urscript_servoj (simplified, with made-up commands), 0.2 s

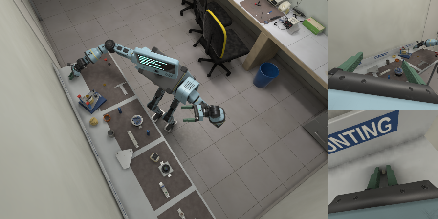R joints 130 84 -115 69 -99 30 21, 552 -761 856, 65 -33 -68, -45 -89 1, 19. L joints 32 73 65 118 -51 70 -27, 345 386 1273, 67 -74 -7, -71 -62 -33, 110. Torso joints 344. Base. Camera 937 627 2513, -38 -26 -89, -63 77 4
right: servoj([2.2745, 1.4618, -2.0097, 1.1986, -1.7329, 0.5188, 0.3626])
right: rq_move(210)
left: servoj([0.5580, 1.2751, 1.1360, 2.0674, -0.8944, 1.2184, -0.4627])
left: rq_move(0)
set_torso([0.344])
set_base([0.000, 0.000, 0.0000])

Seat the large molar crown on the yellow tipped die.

right: servoj([2.2805, 1.4636, -2.0023, 1.1983, -1.7233, 0.5344, 0.3502])
right: rq_move(236)
